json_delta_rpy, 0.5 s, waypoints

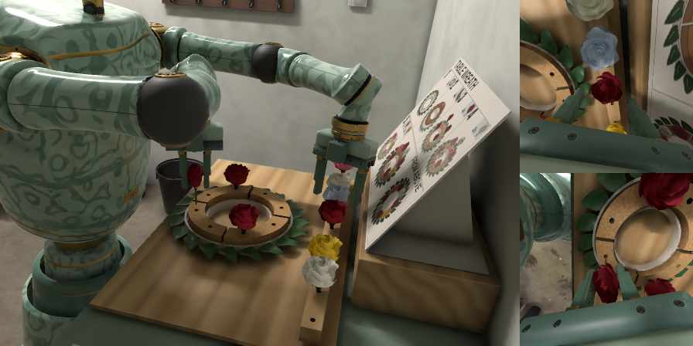R 330 -31 115, 5 -11 -99, 92 39 0, 33. L 613 7 121, -5 -11 -99, 93 -37 0, 70. Base. Camera 647 -760 523, -22 87 -44, 96 26 5

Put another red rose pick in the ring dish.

{"right": {"position": {"x": 0.0, "y": 0.0, "z": -38.0}, "rotation": {"roll": -0.2, "pitch": 0.1, "yaw": -0.9}, "grip": 0.27}, "left": {"position": {"x": 0.0, "y": 0.0, "z": -52.0}, "rotation": {"roll": 0.3, "pitch": -0.3, "yaw": -0.7}}, "base": {"forward": 0.3, "left": 0.1, "turn_left": 0.0}}
